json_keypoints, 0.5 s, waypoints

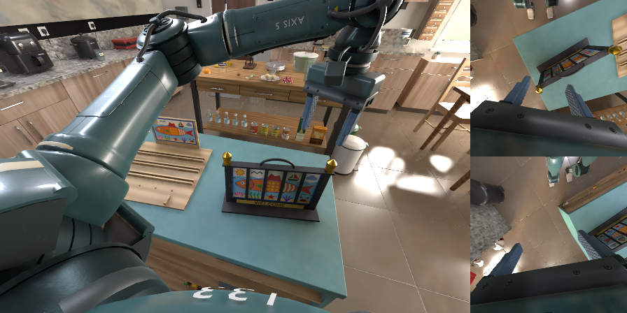R 320 -240 418, 0 0 -100, 0 100 0, 110. L 479 83 375, 0 0 -100, 27 96 0, 70. Base. Head 34 40. Camera 99 48 584, 63 43 -64, 56 -83 0
{"right": {"points": [320.0, -239.7, 537.8, 320.0, -304.7, 417.8, 320.0, -174.7, 417.7]}, "left": {"points": [479.3, 82.4, 494.6, 491.0, 126.1, 374.7, 466.4, 39.7, 374.5]}, "base": [0.0, 0.0, 0.000], "head": [0.599, 0.700]}

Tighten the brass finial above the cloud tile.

{"done": true}
